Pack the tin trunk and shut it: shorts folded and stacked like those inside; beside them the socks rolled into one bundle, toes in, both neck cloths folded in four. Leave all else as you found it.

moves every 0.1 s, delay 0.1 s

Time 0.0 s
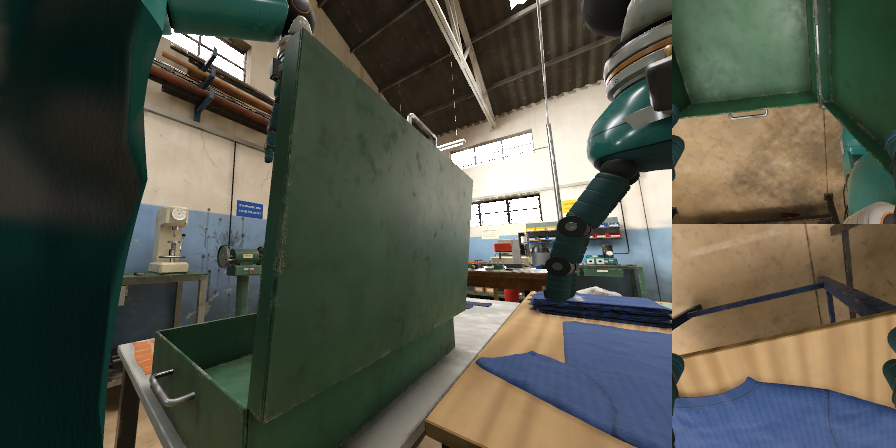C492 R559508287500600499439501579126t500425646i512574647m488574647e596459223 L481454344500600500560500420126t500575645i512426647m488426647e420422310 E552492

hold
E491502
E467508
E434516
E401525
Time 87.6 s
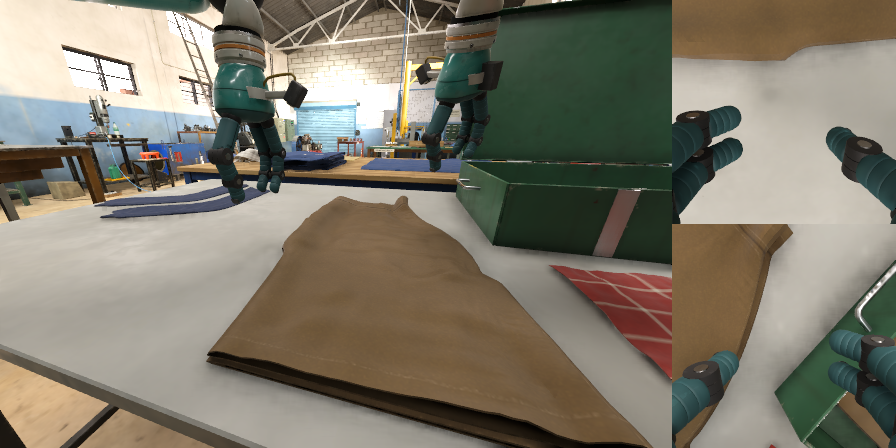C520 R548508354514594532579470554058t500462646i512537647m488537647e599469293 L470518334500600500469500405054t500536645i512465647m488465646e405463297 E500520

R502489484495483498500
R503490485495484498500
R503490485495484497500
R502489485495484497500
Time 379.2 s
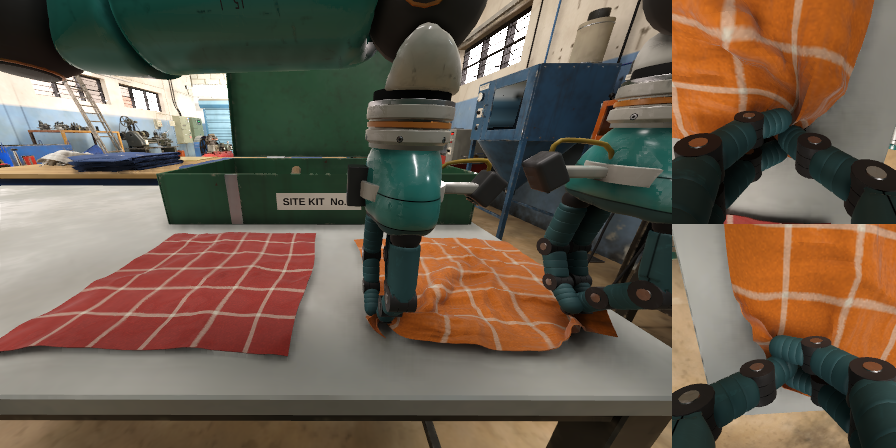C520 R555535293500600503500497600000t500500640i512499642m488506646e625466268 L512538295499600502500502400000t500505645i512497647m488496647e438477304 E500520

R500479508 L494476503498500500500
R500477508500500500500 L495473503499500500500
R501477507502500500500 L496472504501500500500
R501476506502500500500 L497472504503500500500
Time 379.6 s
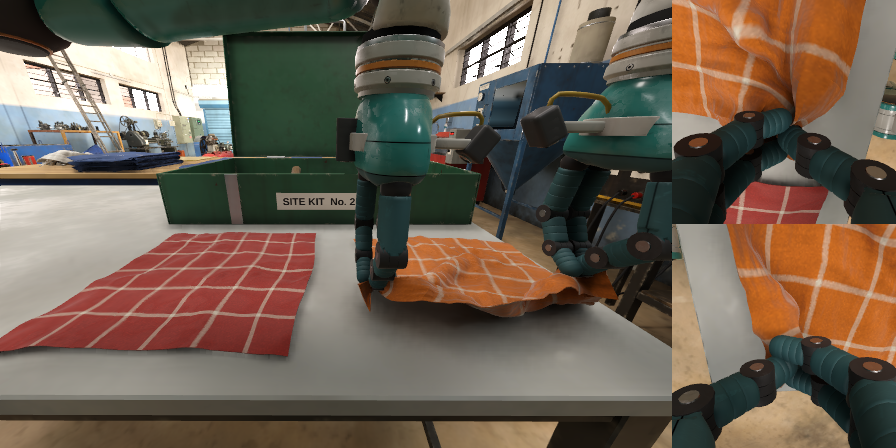C520 R555527296500600501500499600000t500500640i512499642m488506646e625463269 L510529296500600501500501400000t500505645i512497647m488496647e435472304 E500520

R501476505502500500500 L497473504503500500500
R500476505503500500500 L497473505502500500500
R500478505 L497474505502500500500
R500482504502500500500 L498479504502500500500
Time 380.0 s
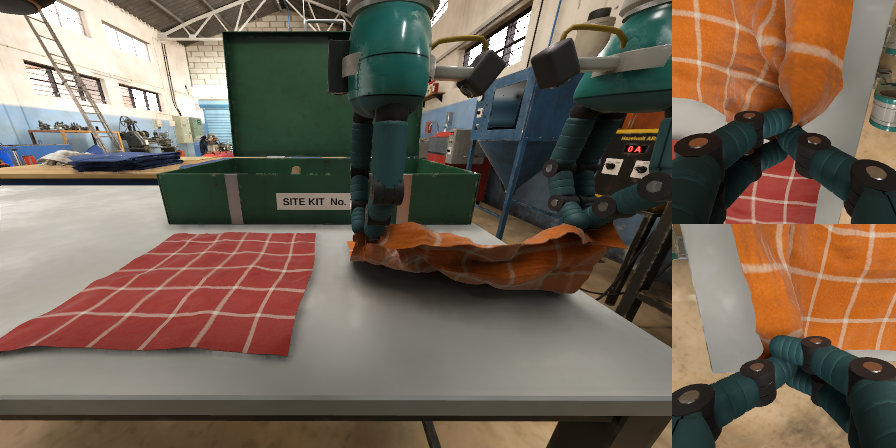C520 R555517299500600505500495600000t500500640i512499642m488506646e625459268 L508517298500600504500504400000t500505645i512497647m488496647e434465304 E500520

R501486503 L499485503
R501493501 L500492502501500500500
hold
hold
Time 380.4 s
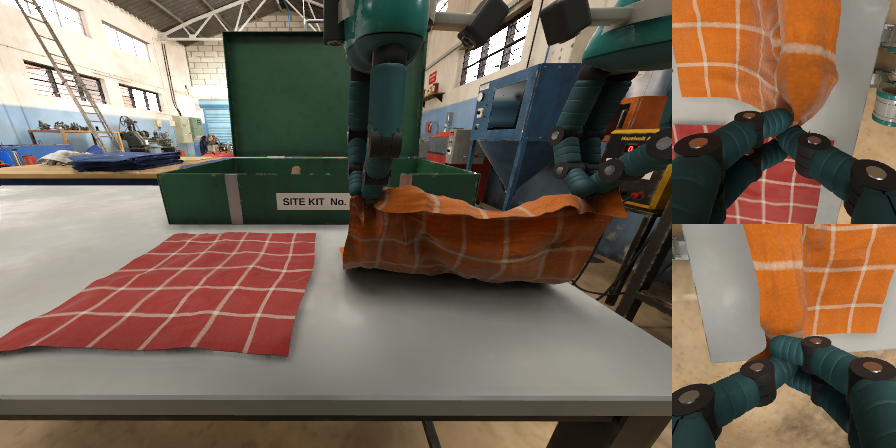C520 R556511300500600507500493600000t500500640i512499642m488506646e625456268 L508510300500600507500507400000t500505645i512497647m488496647e434460304 E500520

hold
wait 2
R500494501501500500500 L499495501
R500488501 L499488501501500500500
R500481502502500500500e499489498 L499480502502500500500
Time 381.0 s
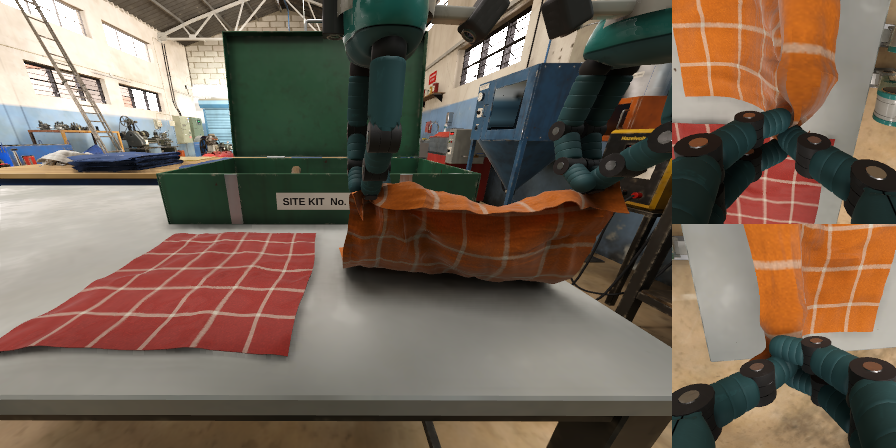C520 R556509300500600508500492600000t500500640i512499642m488506646e625456268 L507509300500600507500507400000t500505645i512497647m488496647e434460304 E500520

R500476503503500500500 L499476503503500500500e500481498
R500473503503500500500 L499473503503500500500e499472496
R501473503502500500500 L498472503503500500500e497469495
R501474503502500500500e500495500 L498473503503500500500e498474494
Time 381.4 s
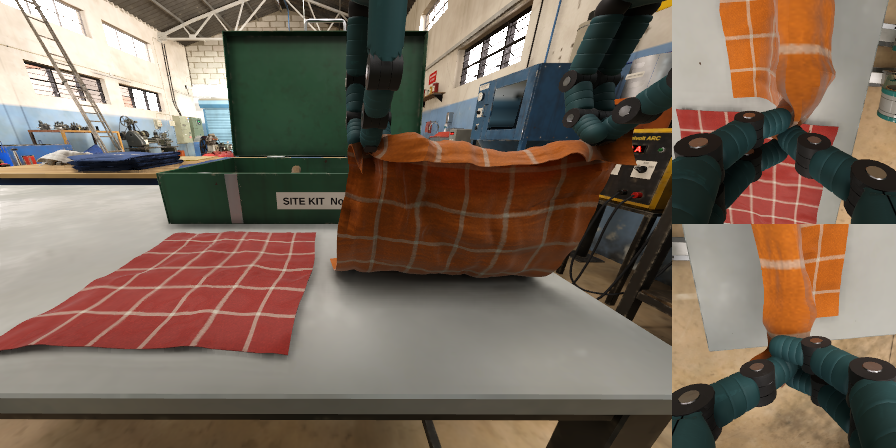C520 R556498301500599511500489599000t500500640i512499642m488506646e624451267 L507498301500599511500511401000t500505645i512497647m488496647e433452303 E500520

R501474503503500500500e498492500 L498474503502500500500e499479494
R500474503503500500500e497490500 L499473504502500500500e499478494
R500474503503500500500 L498473503503500500500e498475492
R500479503 L499479502e498480493
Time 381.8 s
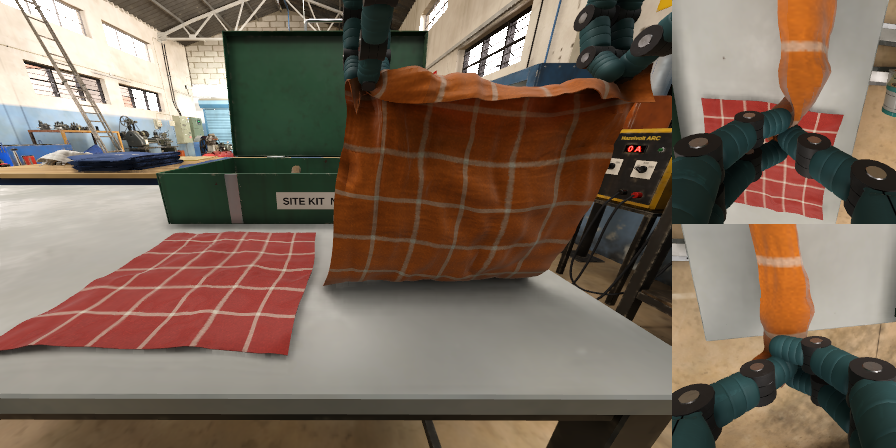C520 R556487303500599516500484599000t500500640i512499642m488506646e624447267 L506486303500599515500515401000t500505645i512497647m488496647e432441301 E500520

R500485502501500500500 L499485502502500500500
R500492501
L500497500
hold
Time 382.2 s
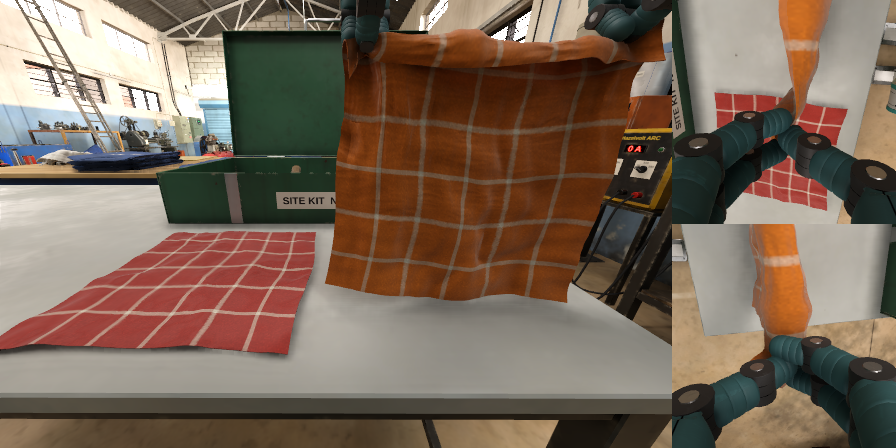C520 R556481304500599517500483599000t500500640i512499642m488506646e623445267 L506481304500598517500517402000t500505645i512497647m488496647e432435299 E500520

hold
hold
hold
hold
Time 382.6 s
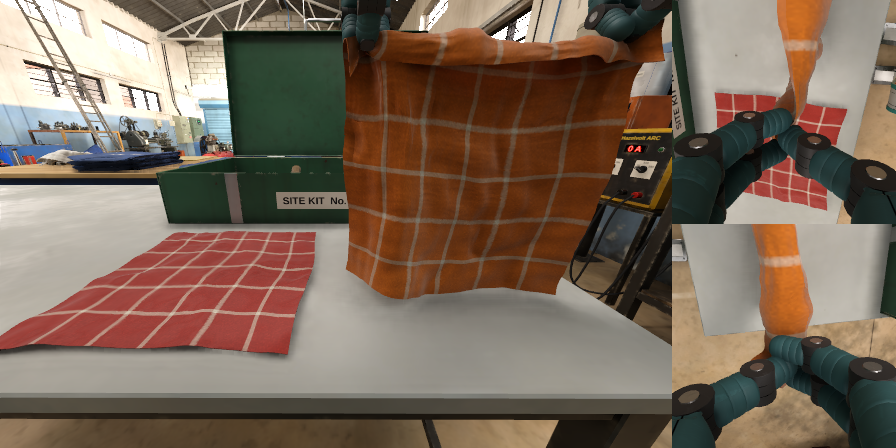C520 R556481304500599517500483599000t500500640i512499642m488506646e623445268 L506481304500598517500517402000t500505645i512497647m488496647e432435299 E500520

hold
hold
R501498499 L500498500
R501495499 L500495499
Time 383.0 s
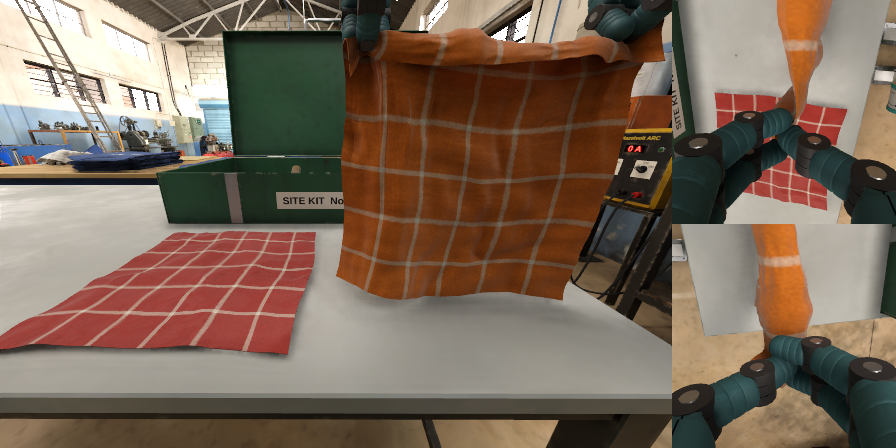C520 R556481304500599517500483599000t500500640i512499642m488506646e623445268 L506481304500598517500517402000t500505645i512497647m488496647e432435299 E500520

R500491498 L500491497
R500490497 L500490497
R500491497 L500491498e500492497
R500494498 L500493498e499490496
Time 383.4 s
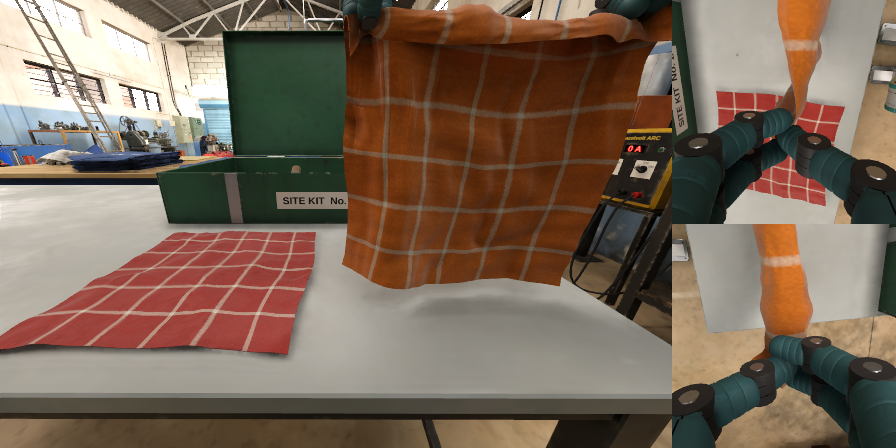C520 R556478303500599517500483599000t500500640i512499642m488506646e622444267 L506477303500598518500518402000t500505645i512497647m488496647e432433298 E500520

R500497499 Le499493497
hold
hold
hold
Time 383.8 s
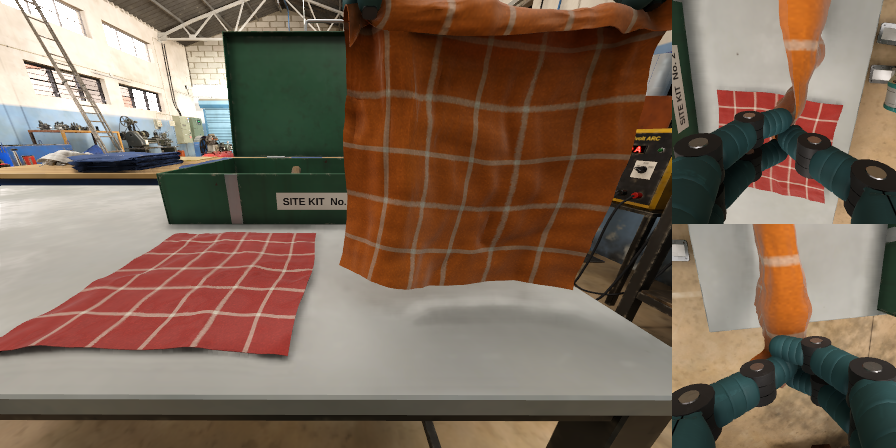C520 R556477302500599517500483599000t500500640i512499642m488506646e622444267 L506476302500598518500518402000t500505645i512497647m488496647e432431297 E500520

hold
hold
hold
R500503504 L500504504
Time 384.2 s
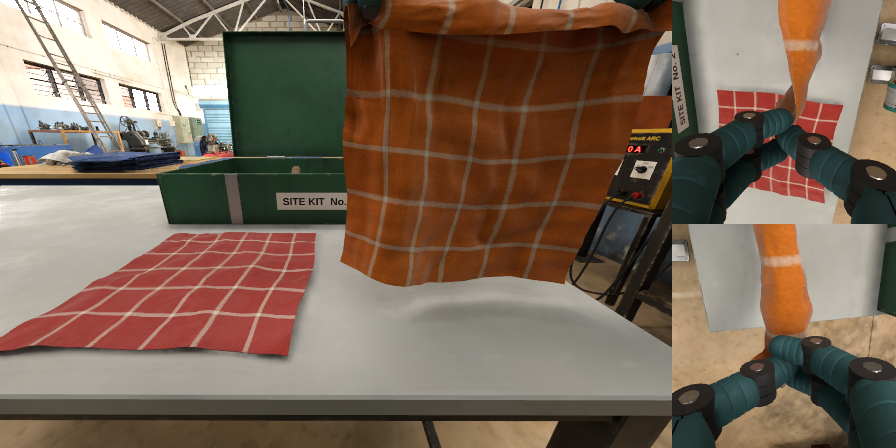C520 R556477302500599517500483599000t500500640i512499642m488506646e622444267 L506476302500598518500518402000t500505645i512497647m488496647e432431297 E500520

R500508509 L500508509
R500513515 L500513515
R500515519 L499516519
R500516520 L499517520
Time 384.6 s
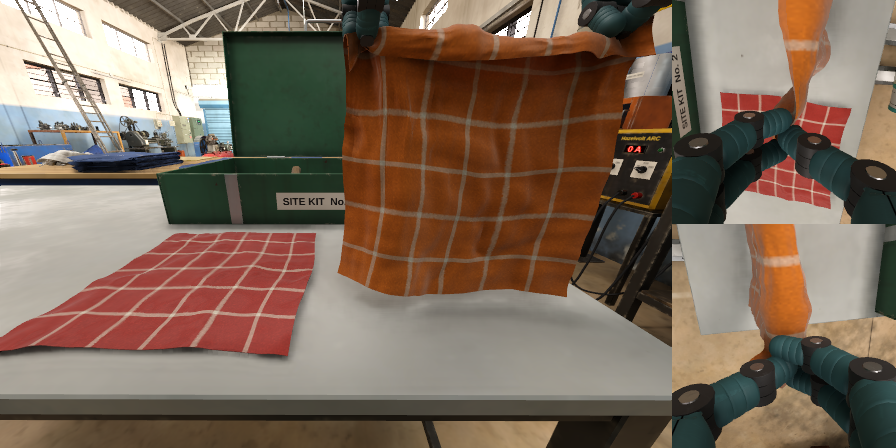C520 R556481307500599517500483599000t500500640i512499642m488506646e622445269 L506480307500598517500517402000t500505645i512497647m488496647e432433298 E500520

R500517520 L500516520
R500517521 L500516520
R500516521501500500500 L499517521
R500517520 L499517520
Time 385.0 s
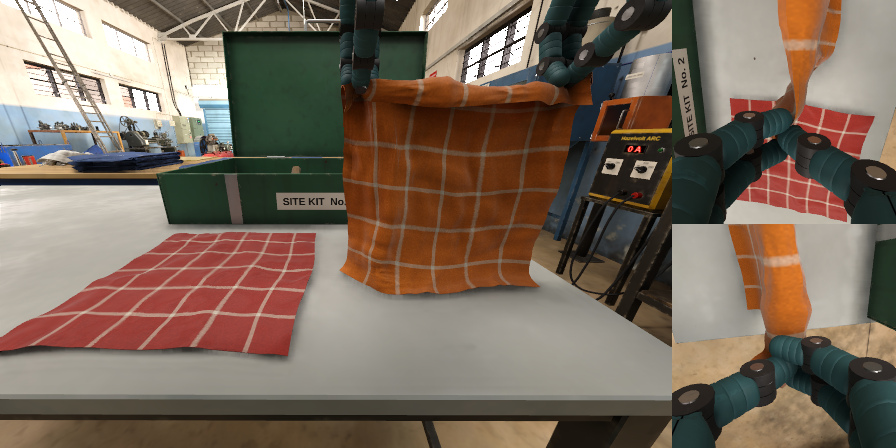C520 R556488316500599517500483599000t500500640i512499642m488506646e620449272 L506487316500598517500517402000t500505645i512497647m488496647e432438300 E500520

R500518520 L500518520
R500518519500500500500 L500518520499499500500
R500517519499500500500 L500518519
R500518519 L500517518
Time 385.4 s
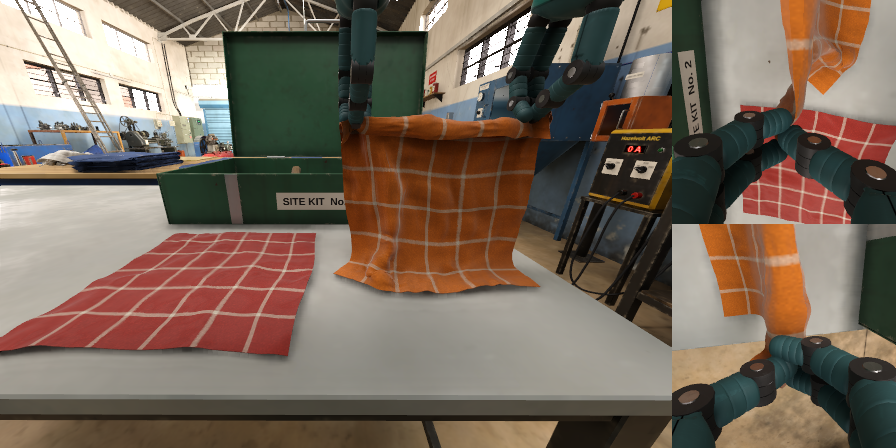C520 R556496324500599517500483599000t500500640i512499642m488506646e618454276 L506495324499599516501516401000t500505645i512497647m488496647e432444301 E500520

R500518519 L499518519
R500518519499500500500 L499518519499501500500
R500518519 L500518519
R500518519e493506508 L500518519499500500500
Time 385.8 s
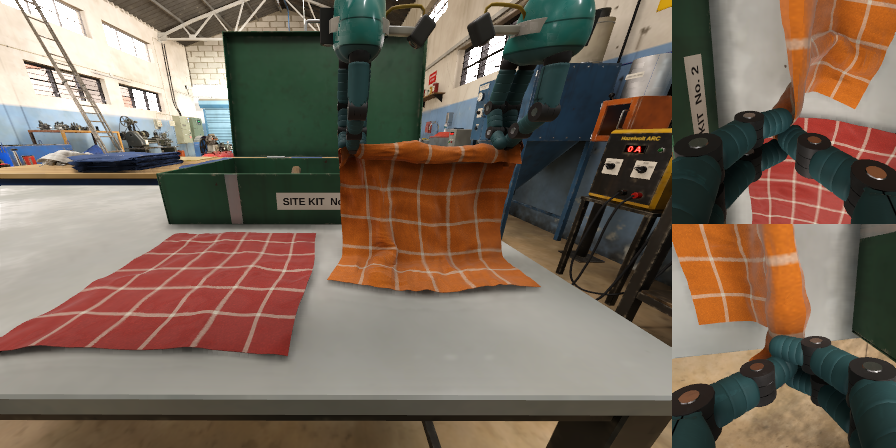C520 R556504333500599515500485599000t500500640i512499642m488506646e616458280 L506503333500599515500515401000t500505645i512497647m488496647e434449303 E500520

R500517518500500500500 L500518518e506509502
R500513515 L500515515e504506501
R500510511500500500500 L500509511500500499500
R500506505 L499505506
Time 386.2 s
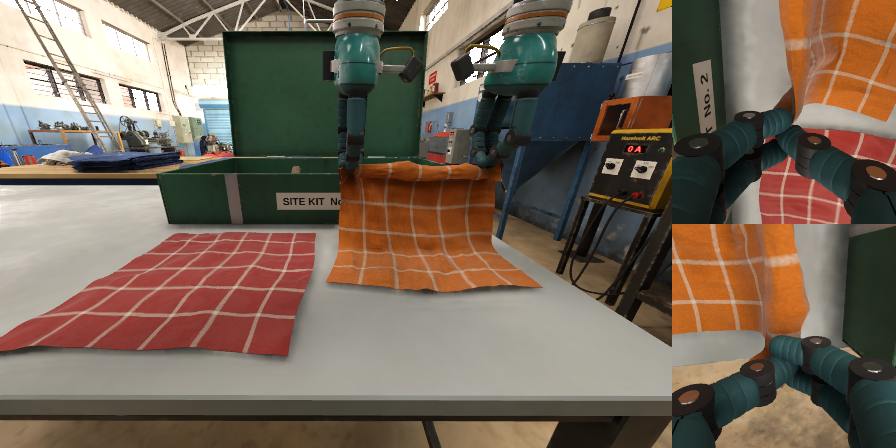C520 R556510340500599514500486599000t500500640i512499642m488506646e613460283 L506510340499599514500514401000t500505645i512497647m488496647e436452304 E500520

L500501502
R500500500
hold
hold
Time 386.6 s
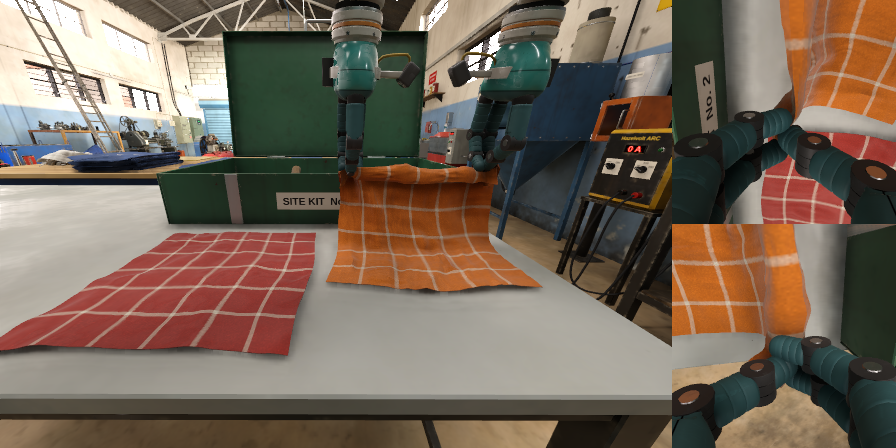C520 R556511341500599514500486599000t500500640i512499642m488506646e612461284 L506511341500599514500514401000t500505645i512497647m488496647e436453304 E500520

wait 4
R500503497499500500500 L500503497
R500506493 L499507493499500500500
R499511489498500500500 L499511490498500500500
R499513486498500500500 L499514487498500500500
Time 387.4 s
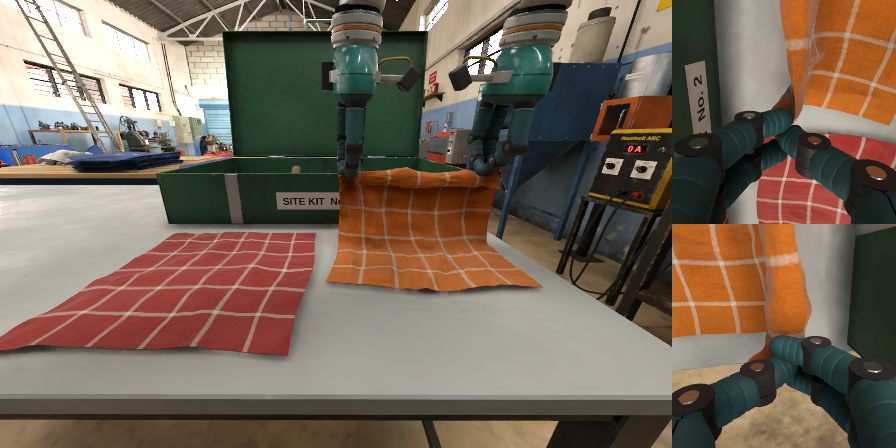C520 R556513339500599513500487599000t500500640i512499642m488506646e613462283 L506513339500599513500513401000t500505645i512497647m488496647e436454304 E500520

R499514485498500500500 L499515486498500500500
R499514485498500500500 L499514485498500500500
R499514484498500500500 L499514484498500500500
R499514483498500500500 L499513484498500500500
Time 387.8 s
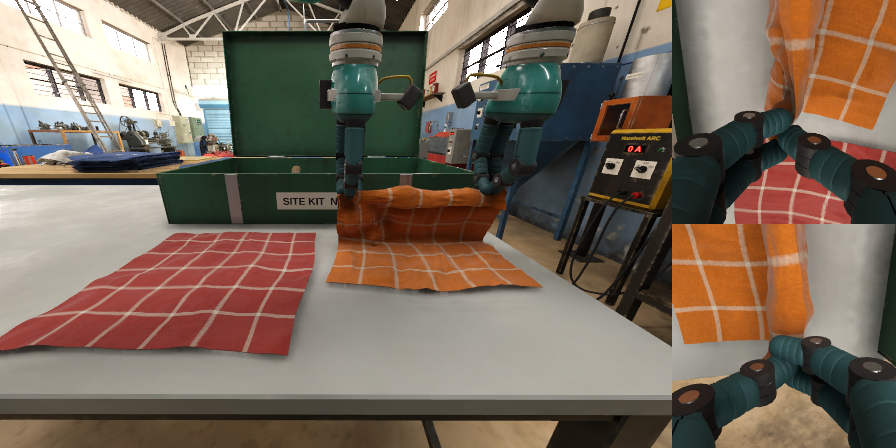C520 R555519332500599510500490599000t500500640i512499642m488506646e615464281 L505519332500599510500510401000t500505645i512497647m488496647e434457304 E500520

R499513483498500500500 L499512484498500500500
R499512483498500500500 L499513484498500500500
R500513484498500500500 L499514485498500501500
R500515486498500500500 L498514486498500501500
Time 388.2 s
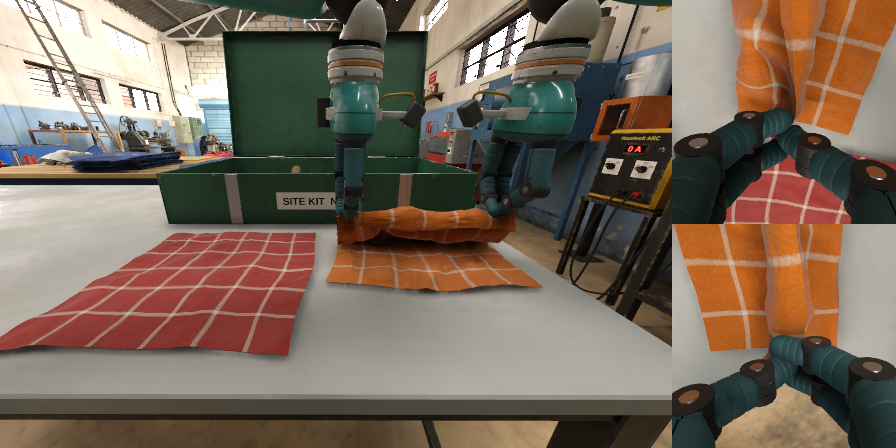C520 R555525324500600508499492600000t500500640i512499642m488506646e617466279 L505524325500600507500507400000t500505645i512497647m488496647e432460304 E500520

R499516486497500500500 L499516487498500500500
R498516487497500500500 L499517488498500500500
R498517488497500500500 L499517489497500500500
R499517489497500500500 L499517490496500500500
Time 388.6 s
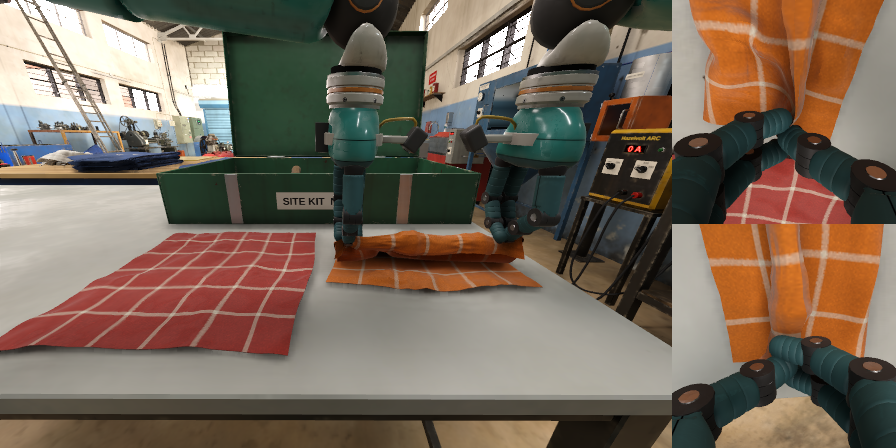C520 R555531319500600504499496600000t500500640i512499642m488506646e618468278 L504531319500600504500504400000t500505645i512497647m488496647e431464304 E500520

R500515492497500500500 L499515492497500500500
R500511495498500500500 L499511495498500500500
R500506498
L500502499
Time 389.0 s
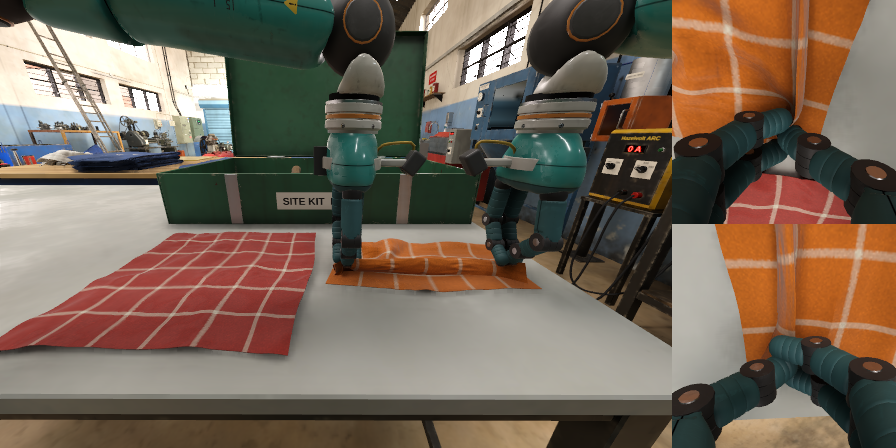C520 R554537315500600500499500600000t500500640i512499642m488506646e618471277 L504537316500600500500500400000t500505645i512497647m488496647e431468304 E500520

hold
L500500500
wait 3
L500499501
hold
hold
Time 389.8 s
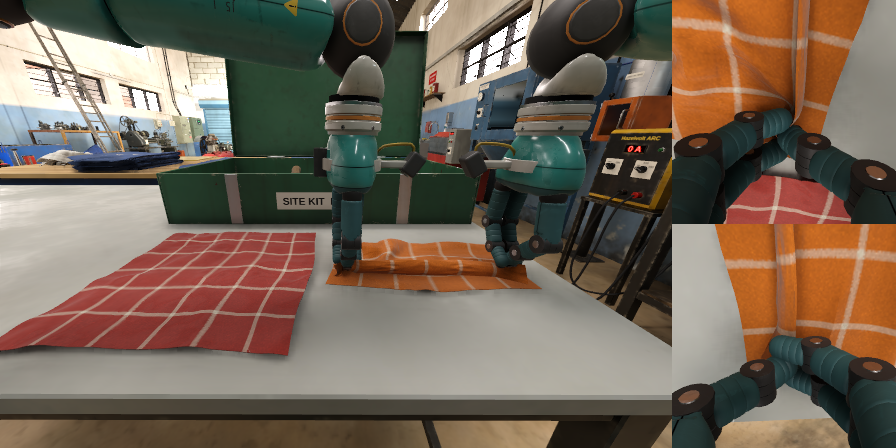C520 R554537315500600500499500600000t500500640i512499642m488506646e618472277 L504537316500600500500500400000t500505645i512497647m488496647e431468304 E500520

hold
R498499498501500500500 L502500499501500500500
R496499497502500500500m500479488 L503499497502500500500
R497500497t500511494i500493497m500484492 L502500496502500500500t500479487i500517490m500517490
R500501497t500497501i500504501m500497497 L500501497t500492496i500505496m500506496
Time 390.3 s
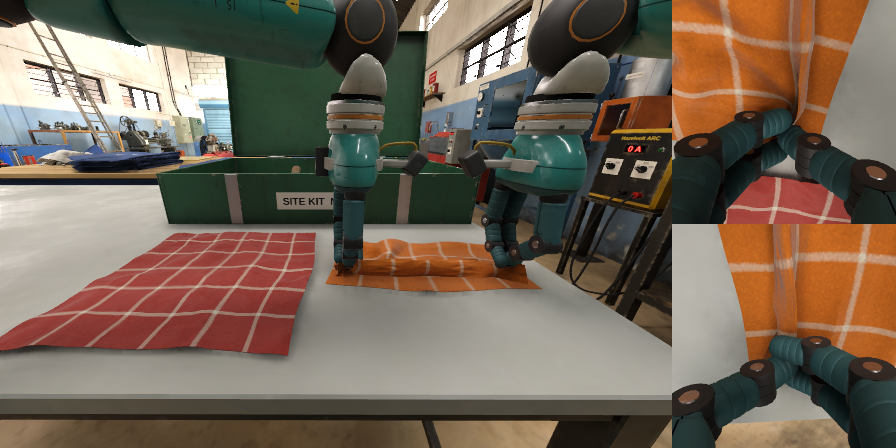C520 R554537315500600502499498600000t500500640i512499642m488506646e618471277 L504536316500600502500502400000t500505645i512497647m488496647e431468304 E500520

R501502498t500487505i500513504m500506500 L499502498t500509500i500491499m500492499
R501502498t500486505m500509502 L499502498t500505501i500495500m500497500
R501502497t500485504i500514503m500512502 L499502497t500514501i500487500m500488500
R501501497t500493501i500507501m500506501 L500502497t500506500i500494500m500495500
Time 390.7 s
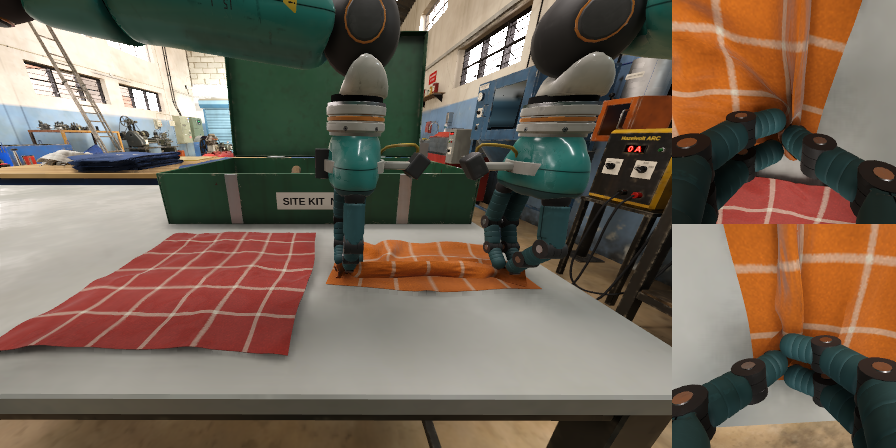C520 R554538314500600502499498600001t500490644i512508645m488509646e619472277 L504537315500600502500502400000t500509645i512492646m488492646e431468304 E500520

R501501497t500493500i500508500m500507500 L500501497t500509500i500491500m500491500
R501501497t500496500i500504500 L499500497t500503500i500497500m500496500
R501501497t500494500i500507500m500507500 L499500497t500507500i500493500m500493500
R500500497i500504500m500505500 L499500497t500504500i500496500
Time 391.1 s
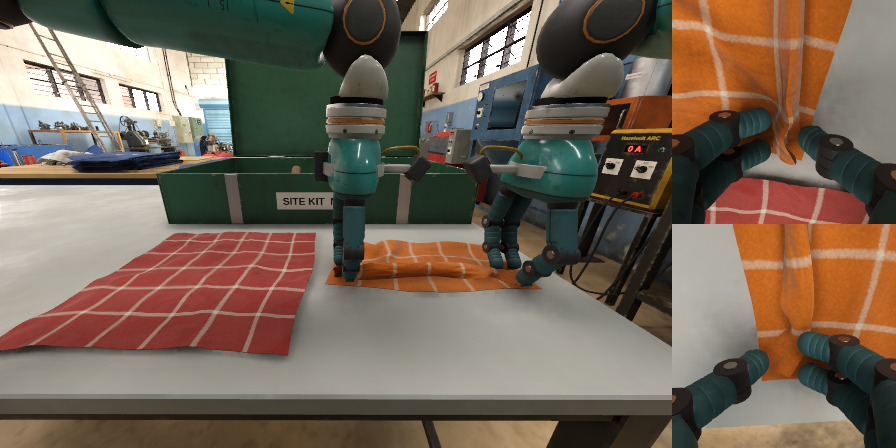C520 R554538312500600502499498600020t500481645i512518646m488517646e620472276 L504537314500600502500502400018t500518645i512483646m488483647e430468304 E500520

R500498496t500495500i500505500m500505500 L499499497t500506500i500494500m500494500
R501494496t500496500i500504500m500504500e502493498 L499496497
R501489497 L500489497t500503500i500496500m500496500
R501484498 L499484497m500498500
